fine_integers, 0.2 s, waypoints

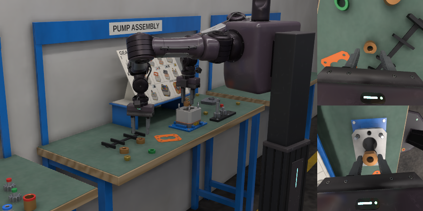R 427 34 980, 1 0 -100, -97 -26 0, 38. L 383 357 905, 0 0 -100, 77 63 0, 52. Base. Camera -902 1316 1444, 75 -62 -26, -64 -77 1
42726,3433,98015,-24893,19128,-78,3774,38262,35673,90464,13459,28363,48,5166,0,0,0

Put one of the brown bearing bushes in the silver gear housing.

42572,4156,97245,-24567,19569,-76,2220,38237,35640,90483,13463,28358,47,5166,3,-12,3
